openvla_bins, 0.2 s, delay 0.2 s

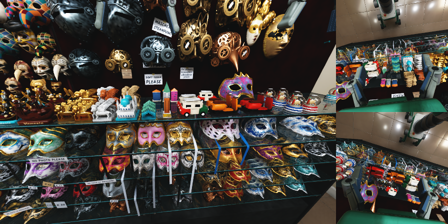R 307 -176 244, 0 91 40, -99 7 -15, 116. L -54 -153 219, 0 91 41, -99 7 -15, 116. Base. Camera 1324, 0 -91 -41

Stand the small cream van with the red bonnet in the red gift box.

123 129 139 131 143 135 240 128 128 128 128 128 128 255 128 128 128
